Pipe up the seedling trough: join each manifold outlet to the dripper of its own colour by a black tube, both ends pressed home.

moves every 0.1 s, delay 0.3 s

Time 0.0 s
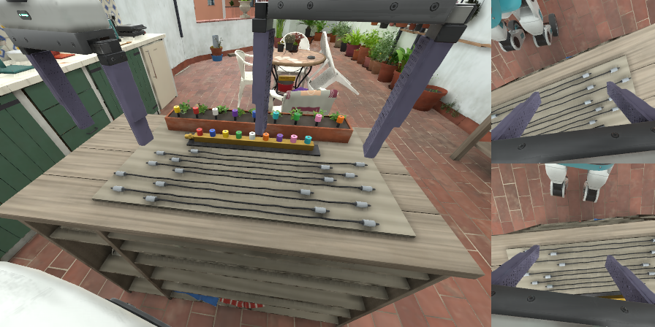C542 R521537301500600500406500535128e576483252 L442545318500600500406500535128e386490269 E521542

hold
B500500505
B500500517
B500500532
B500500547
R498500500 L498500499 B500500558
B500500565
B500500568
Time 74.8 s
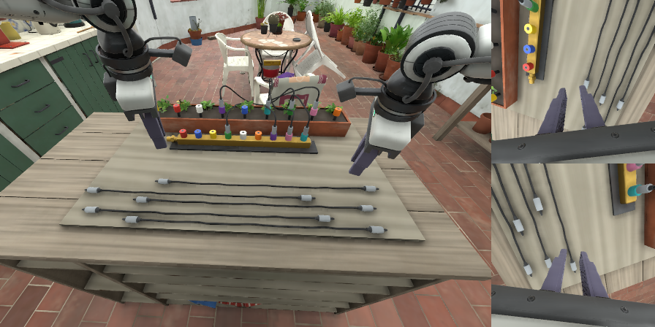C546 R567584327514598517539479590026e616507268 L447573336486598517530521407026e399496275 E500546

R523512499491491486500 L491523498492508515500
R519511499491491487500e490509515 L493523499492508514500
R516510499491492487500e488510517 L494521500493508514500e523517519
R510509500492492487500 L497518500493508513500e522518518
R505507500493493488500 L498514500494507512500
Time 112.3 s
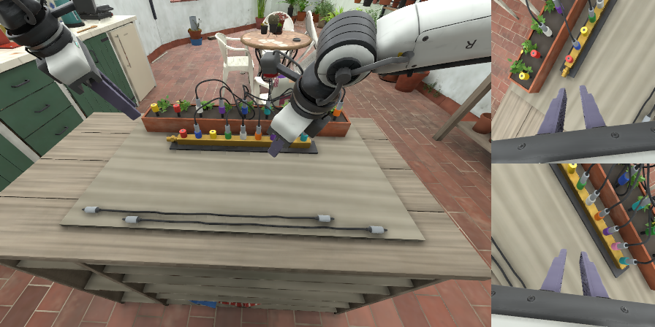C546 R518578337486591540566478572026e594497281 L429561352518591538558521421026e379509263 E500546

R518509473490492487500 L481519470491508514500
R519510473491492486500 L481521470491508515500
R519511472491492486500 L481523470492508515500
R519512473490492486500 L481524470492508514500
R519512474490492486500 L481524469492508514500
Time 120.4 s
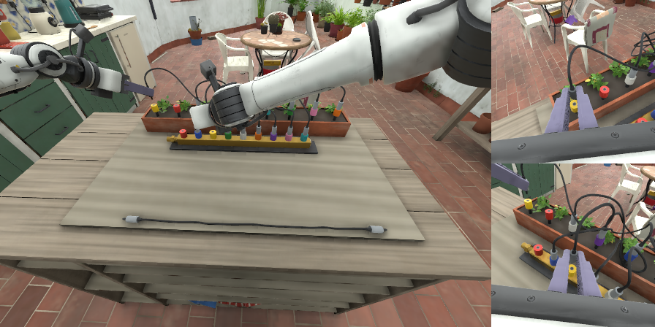C546 R471580374466557575591500542014e554506295 L418570399531558576593500462014e381529275 E500546

R502505500 L498504501
R504510500499499500500 L497508501500499499500
R503511501 L498510501
R501509500 L499510500
R499509499 L499509500
R499511499 L500511500499500501500
R500514499499500500500e497506502 L500516499498501501500
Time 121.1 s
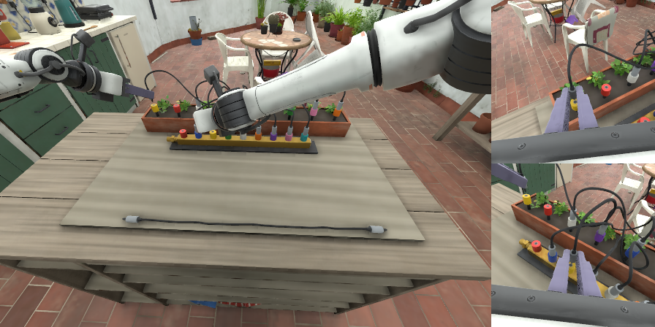C546 R472583374465558574591500542014e555509296 L417573399531557576593499463014e381531275 E500546

R500519498497499500500 L499523498496502501500
R500526497495494499500e507515505 L498529498495506501500
R501528496494488498500e517518506 L498533498494512502500
R501529497494484497500e520516504 L498533498493516503500
R501528497494485497500e516512502 L498528498494516502500
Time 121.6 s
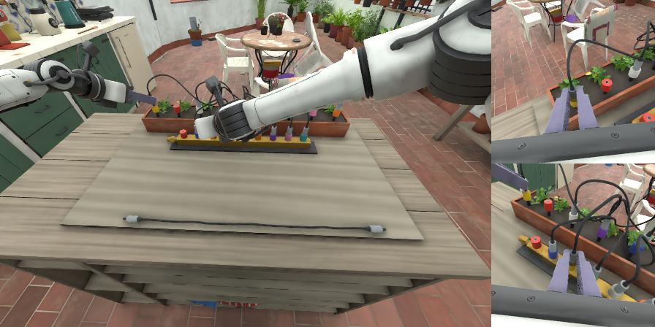C546 R471588374464557574590501543014e555512298 L417577400532557576592500462014e381533276 E500546

R501524497494497497500 L498528498493504503500
R501524497494510497500 L498529498493490504500
R500524496495515497500 L498529498493485503500
R500522496494514498500 L497528498493486503500e498483498
R500516497495508498500 L498520499495492502500
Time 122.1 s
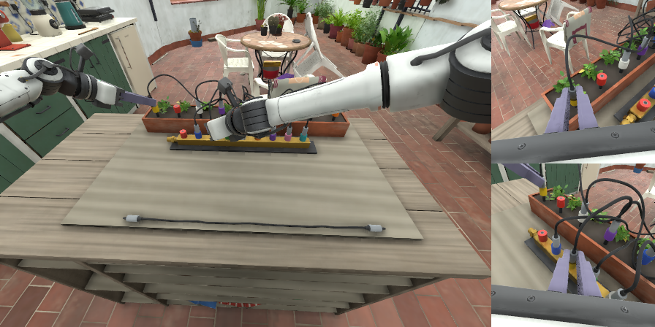C546 R471589375451557566581501559014e564518301 L417578401545557569584499445013e384539280 E500546

R500508499497503499500 L499510500497497501500
R500501500498501500500 L499502500499499500500
R501496501499501500500 L500495501500499500500
R501494501 L500494501
L500494501501500499500
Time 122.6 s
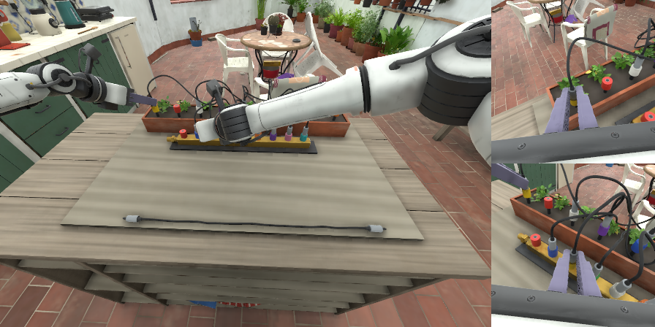C546 R471588374464556574590500543014e559519300 L417578400531557576593500462014e381532276 E500546

hold
hold
R500494501502501500512 L500494501502499500512
hold
hold
